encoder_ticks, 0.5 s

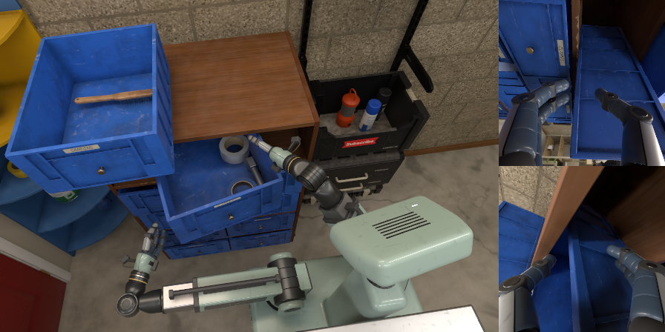R joints -50 134 23 -19 -66 165, 448 193 1172, 81 49 -33, 1 -58 -82, 83, tips 0 -48 145, 12 45 147, -12 59 146. L joints 92 98 72 93 -111 99, 263 576 1015, 94 -33 0, 0 0 100, 38, tips 0 28 146, 12 -27 146, -12 -27 146. Torso joints 435. Camera -186 284 2017, 55 -4 -84, -13 -99 -4
1477,3577,23,1826,1295,3923,83,0,-48,145,12,45,147,-12,59,146,3094,3167,72,3108,785,3176,38,0,28,146,12,-27,146,-12,-27,146,435

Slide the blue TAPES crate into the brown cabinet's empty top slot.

1476,3577,22,1824,1297,3924,77,0,-48,146,12,46,146,-12,47,147,3086,3269,85,3154,775,3288,38,0,28,146,12,-27,146,-12,-27,146,434
